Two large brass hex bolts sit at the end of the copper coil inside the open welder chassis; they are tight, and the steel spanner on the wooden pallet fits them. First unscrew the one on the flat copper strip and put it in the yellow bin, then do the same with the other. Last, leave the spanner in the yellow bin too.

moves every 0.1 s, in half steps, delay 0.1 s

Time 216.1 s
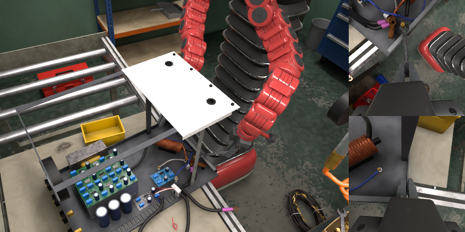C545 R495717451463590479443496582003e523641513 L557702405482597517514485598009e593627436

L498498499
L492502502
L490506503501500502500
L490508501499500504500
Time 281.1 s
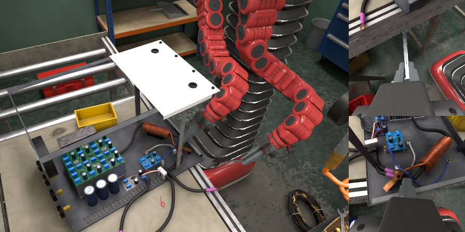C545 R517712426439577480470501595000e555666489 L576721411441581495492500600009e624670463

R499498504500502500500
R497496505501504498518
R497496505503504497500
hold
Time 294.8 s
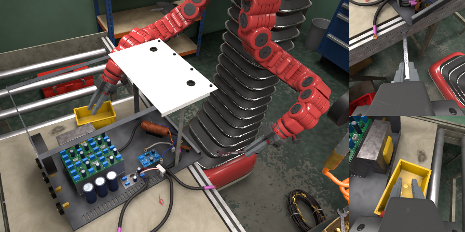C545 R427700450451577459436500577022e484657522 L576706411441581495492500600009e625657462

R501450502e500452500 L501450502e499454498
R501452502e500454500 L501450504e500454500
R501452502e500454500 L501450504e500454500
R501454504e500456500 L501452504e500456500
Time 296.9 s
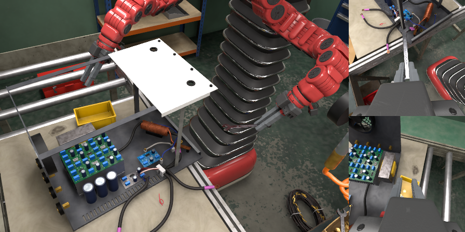C545 R427665450451577459436500577022e484620522 L576671411441581495492500600009e624620463

R504556569506498492500
R514562577508498492500
R544560571508498490500
R574554561508498490500
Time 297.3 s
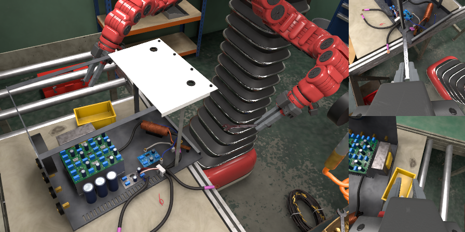C545 R428673459454580461435500576026e484623530 L576671411441581495492500600009e625620463

R596544549508498490500
R607542546510498489500e541526545
R612538541508500490500e543524538
R615542544510500489500
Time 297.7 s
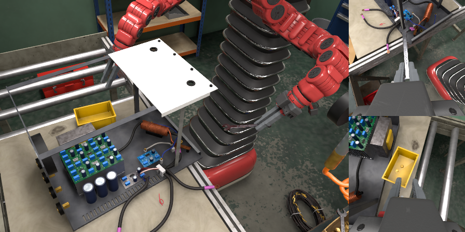C545 R443682469459584465434500575026e490629539 L576671411441581495492500600009e625620463

R614540538508500490500
R613544536507502488500
R607548521506504490500
R601556506506508492500
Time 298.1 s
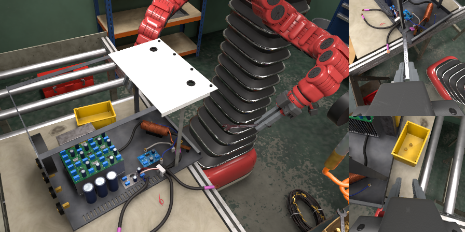C545 R463690476464588469434500576026e499634546 L576671411441581495492500600009e625620463

R593564484505510495500
R584568472503512495500
R562566469501512498500
R540558473499508498500
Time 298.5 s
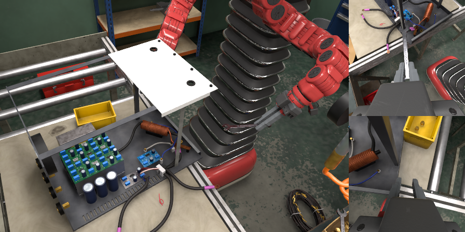C545 R479702475465590474439499579026e510640542 L576671411441581495492500600009e624620463

R516552483
R497544488499502498500
R488538493
R488530493
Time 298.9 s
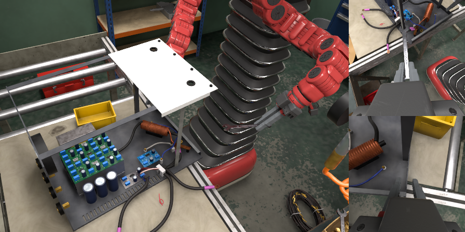C545 R483712471465591476442500581026e515644536 L576671411441581495492500600009e624620463

R493518496
hold
hold
hold
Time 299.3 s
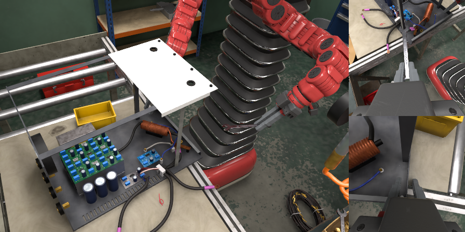C545 R482717469466591476442500582026e515645534 L576671411441581495492500600009e625620463

hold
hold
R501498502500500500474
hold
hold
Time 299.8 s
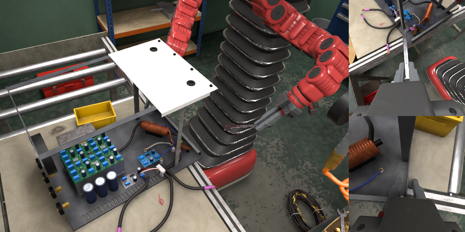C545 R482717470466591476442500582026e515645534 L576671411441581495492500600009e625620463

hold
hold
hold
hold
hold
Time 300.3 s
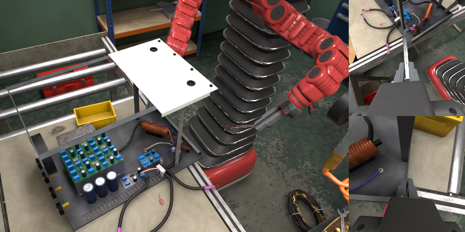C545 R482717470466591476442500582003e515645534 L576671411441581495492500600009e625620463

R504496499
R505496495
R509496487
R515496479
R519496470
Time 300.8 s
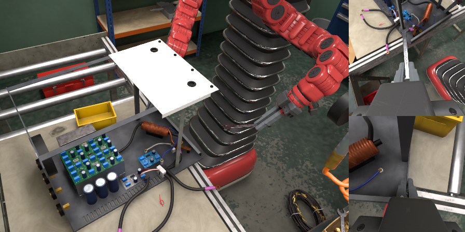C545 R482717468466591476442500582003e515645533 L576671411441581495492501600009e624620463

R522496465
R523496463
R525496460
R526496458498500501500
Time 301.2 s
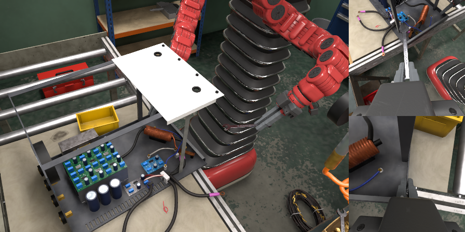C545 R486717462466591476442500582003e517644527 L576671411441581495492501600009e625620463

R526496458
R525496460
R523496463
R521496470
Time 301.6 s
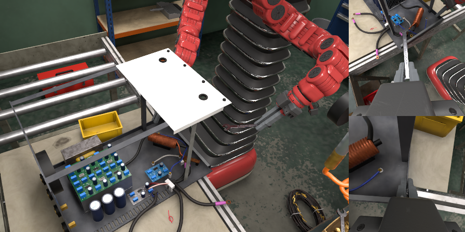C545 R490717454466591476442500582003e521643519 L576671411441581495492501600009e624620463

R517496477
R511494487
R508496492
hold
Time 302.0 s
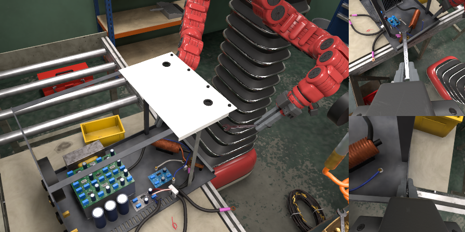C545 R493717449466591476442500582003e523641514 L576671410441581495492500600009e625620463

hold
hold
hold
hold
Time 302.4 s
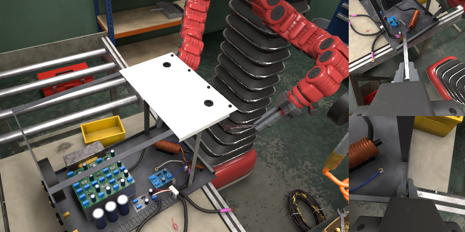C545 R493717449466591476442500582003e524641513 L576671411441581495492500600009e625620463

R501496502500500500523
hold
L501498502
R501498504
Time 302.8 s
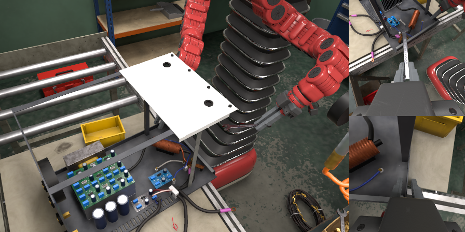C545 R493717449466591476442500582025e524641513 L576671411441581495492500600009e625620463

R501494504 L499498504
R508480508 L494500508502502499500
R513464511 L486506516504504499500e498492499
R515450519e495494528 L461518533512510497500e489490489
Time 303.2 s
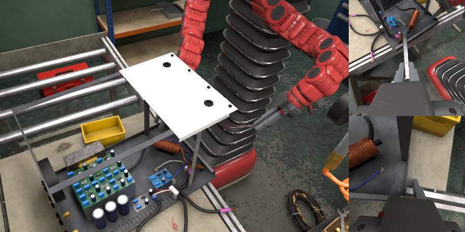C545 R494715450466591476442500582026e524641514 L575671411441581496493500600009e624620463

R511446532 L439530551517514493500e475498482
R493450552498496501500 L418540567523518492500
R472460576501496502500 L410546575524520489500
R456470592501494502500 L407548578520522489500
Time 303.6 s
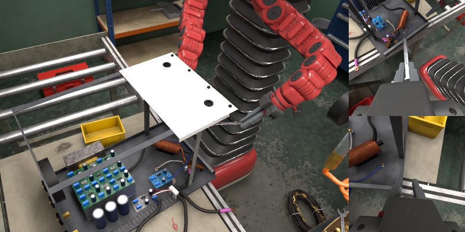C545 R495706456466590474441501581026e522640521 L564677420444583510501489599009e620620460

R449476605502494501514 L405544573510520489500
R443480606500494500500 L404542569494518491500
R439480605500494500500 L403542565478518494500
R435486606500498500500e456490599 L401540563466518497500
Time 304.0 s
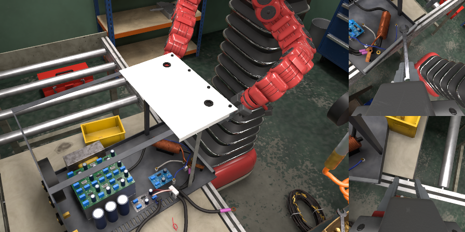C545 R486702473467590473438500579040e515641539 L547686432453586520513484598009e610625458

R430488603e458486592 L399538562460516498500
R428490602500504500500e463484588 L400534560459514501500
R425490599 L400528560463508501500
R423492601501506502500 L403516557472494505500
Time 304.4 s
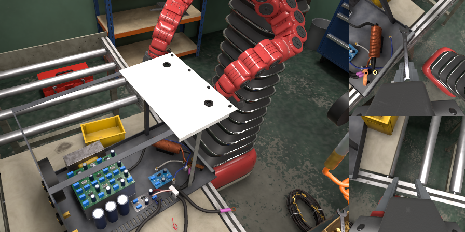C545 R473699491467590473439501579040e508639556 L529694443457590504522507597009e602628465

R425492601 L404504552482480509500
R427490598500506500500 L410498551492468510500
R426488596 L411492546497460511500
R434490586500504500500 L412490544497458511500
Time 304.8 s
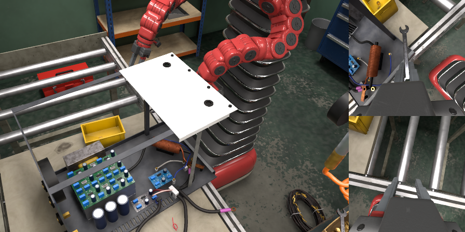C545 R460698509466590474441501581040e504636570 L511696452454588489510518598009e592634473

R447494572501504502500e480478549 L413486538496458507500
R467496546e487484530 L405480525490462501500
R485496523 L399474510485464491500
L392468500479466485500
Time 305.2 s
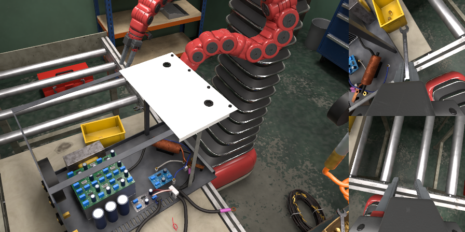C545 R451697520465590475442500582040e501632579 L495694457456586474484522596009e577641480

L392464491478468481500
L393462485480468480500
L396466476484468479500
L404480457495470481500
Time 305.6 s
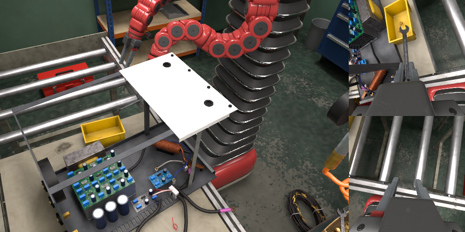C545 R451697520465590475443500582040e501631580 L475689456474586456469535588009e546640484

L411492439504472484500
L427502428511474489500
L443504432513478493500
L465500453510488497500
